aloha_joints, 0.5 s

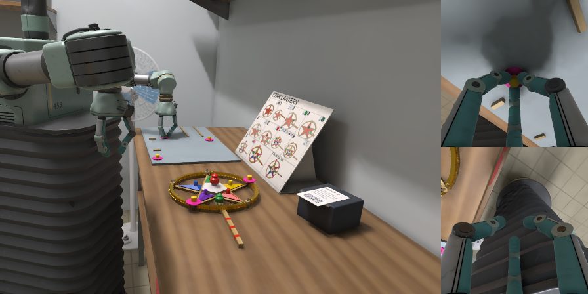R joints 99 20 -85 142 -113 107 61, 267 -61 149, 0 0 -100, -89 -46 0, 31, tips 0 -24 147, 20 12 146, -21 12 146. L joints 109 119 -111 118 -136 110 -14, 182 580 30, 0 0 -100, 93 36 0, 13, tips 0 14 147, 12 -7 147, -13 -7 147. Torso joints 307. Base. Camera 698 -838 418, -17 94 -28, 98 19 6
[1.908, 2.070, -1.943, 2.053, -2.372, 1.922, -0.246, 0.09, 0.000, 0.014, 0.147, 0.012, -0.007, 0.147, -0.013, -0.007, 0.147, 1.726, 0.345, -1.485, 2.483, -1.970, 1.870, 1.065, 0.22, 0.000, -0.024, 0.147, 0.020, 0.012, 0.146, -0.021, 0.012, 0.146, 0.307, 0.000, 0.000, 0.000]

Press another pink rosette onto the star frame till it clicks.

[1.894, 2.068, -1.912, 2.061, -2.367, 1.943, -0.252, 0.00, 0.000, 0.002, 0.141, -0.001, 0.000, 0.139, 0.000, 0.000, 0.139, 1.726, 0.345, -1.485, 2.483, -1.970, 1.870, 1.065, 0.22, 0.000, -0.024, 0.147, 0.020, 0.012, 0.146, -0.020, 0.012, 0.146, 0.307, 0.000, 0.000, 0.000]
